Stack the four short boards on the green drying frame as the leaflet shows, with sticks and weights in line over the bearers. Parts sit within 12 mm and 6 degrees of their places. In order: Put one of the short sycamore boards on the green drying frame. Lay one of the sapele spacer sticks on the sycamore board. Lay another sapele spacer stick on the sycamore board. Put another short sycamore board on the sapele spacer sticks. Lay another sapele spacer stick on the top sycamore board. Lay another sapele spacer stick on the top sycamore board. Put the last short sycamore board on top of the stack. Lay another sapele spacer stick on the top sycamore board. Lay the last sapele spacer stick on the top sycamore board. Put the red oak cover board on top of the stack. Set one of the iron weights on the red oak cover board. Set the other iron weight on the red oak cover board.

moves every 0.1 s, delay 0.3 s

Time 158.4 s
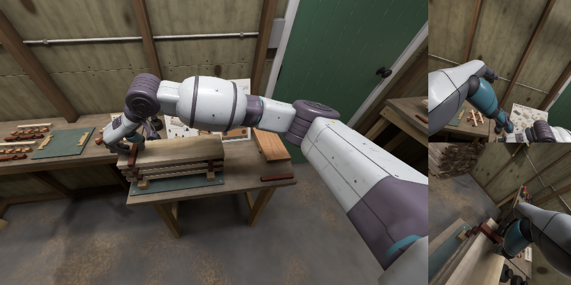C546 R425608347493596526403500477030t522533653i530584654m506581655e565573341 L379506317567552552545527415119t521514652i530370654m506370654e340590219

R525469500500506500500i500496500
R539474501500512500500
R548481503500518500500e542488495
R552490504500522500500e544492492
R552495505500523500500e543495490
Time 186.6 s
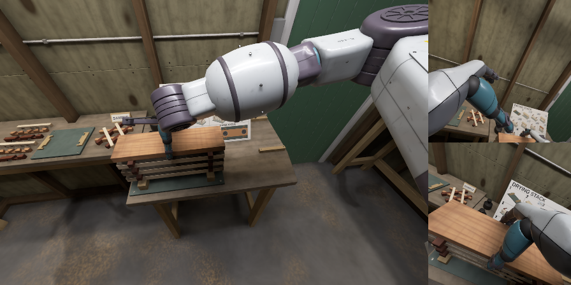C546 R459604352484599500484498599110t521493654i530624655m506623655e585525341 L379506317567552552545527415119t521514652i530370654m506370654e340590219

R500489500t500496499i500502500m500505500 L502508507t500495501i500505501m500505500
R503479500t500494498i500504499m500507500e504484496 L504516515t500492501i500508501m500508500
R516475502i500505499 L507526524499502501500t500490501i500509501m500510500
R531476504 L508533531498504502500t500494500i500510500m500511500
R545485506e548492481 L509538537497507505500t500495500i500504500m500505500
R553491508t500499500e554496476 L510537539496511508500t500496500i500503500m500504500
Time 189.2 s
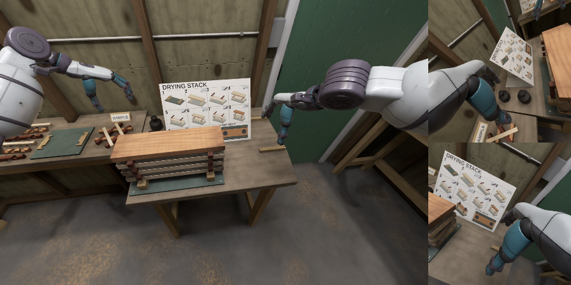C546 R552597365484599500484498599119t521486652i530628654m506630655e662531276 L400592397504600506418507443093t522499654i530386655m506385654e361585283

L519538532515519508500
L521538531513516507500
L521537530511513505500
L520532525508509503500
L517527519505505502500e517505509
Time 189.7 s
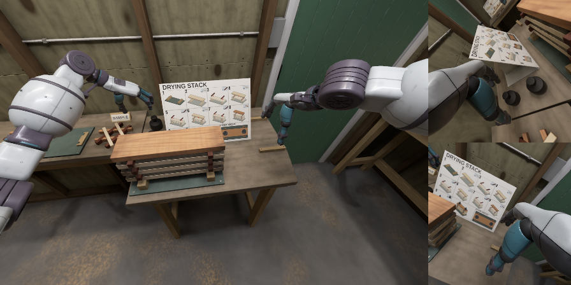C546 R552597365484599500484498599119t521486652i530628654m506630655e662531276 L410613416494595530403501476093t522499654i530386655m506385654e373591293

L511519512503502501500
L506512506
L502508501
hold
hold
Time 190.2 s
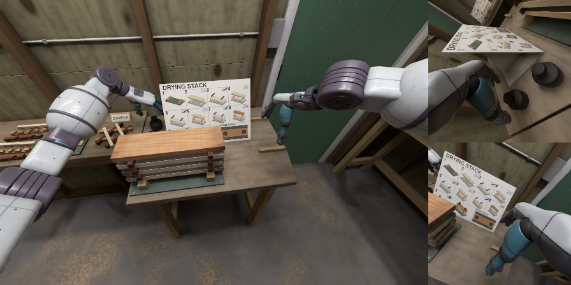C546 R552597365484599500484498599119t521486652i530628654m506630655e662531276 L417626426494593538401500486093t522499654i530386655m506385654e381595298

hold
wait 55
L499509500
L499519499
L499531499
L500535500i500501500m500502500
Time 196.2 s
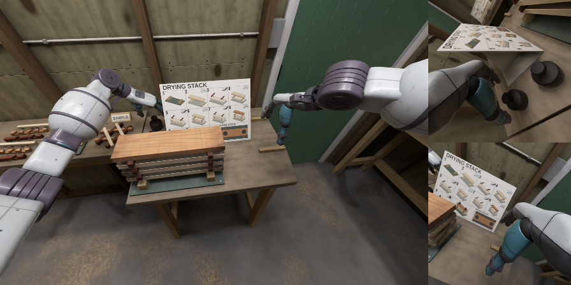C546 R552597365484599500484498599119t521486652i530628654m506630655e662531276 L417627426494592538401500485093t522499654i530386655m506385654e382595298

L500532500t500497500i500505500m500505500
L500523500t500493500i500508500m500509500
L500512499t500490500i500510500m500510500
Lt500490500i500510500m500511500
Lt500491500i500511500m500511500
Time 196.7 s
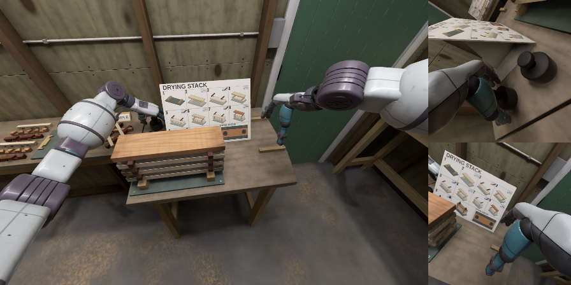C546 R552597365484599500484498599119t521486652i530628654m506630655e662531276 L417642426494592538401500485088t522497654i530389655m506389654e385601296

Lt500491500i500511500m500511500
Lt500491500i500511500m500511500
Lt500496499i500504499m500501499
Lt501480497i500512498m500504498
Lt502465494i500520496m500509497
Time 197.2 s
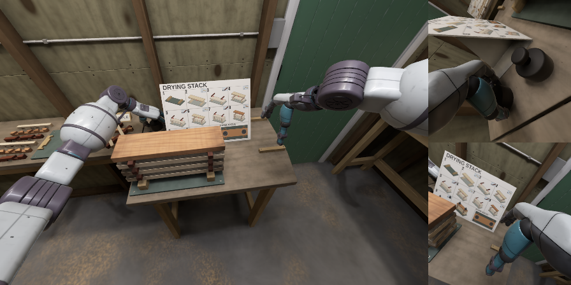C546 R552597365484599500484498599119t521486652i530628654m506630655e662531276 L417644425494592538401500485061t522485654i530403655m506404655e385601296

L499500500t503462492i500524495m500512497
Lt503460491i499528494m501515497
Lm501516497
hold
hold
